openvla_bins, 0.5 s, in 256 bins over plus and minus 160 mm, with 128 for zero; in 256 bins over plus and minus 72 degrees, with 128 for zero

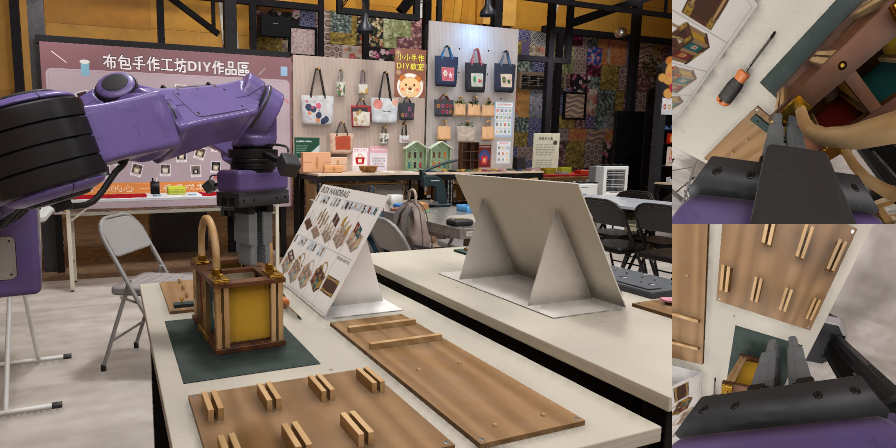R -117 45 806, 0 99 13, -63 10 -77, 15. L -196 52 1210, 0 99 14, -54 11 -83, 8. Base. Camera 363, 0 -99 -14

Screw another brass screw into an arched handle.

128 128 128 128 128 128 41 128 126 128 128 128 128 0 128 128 128
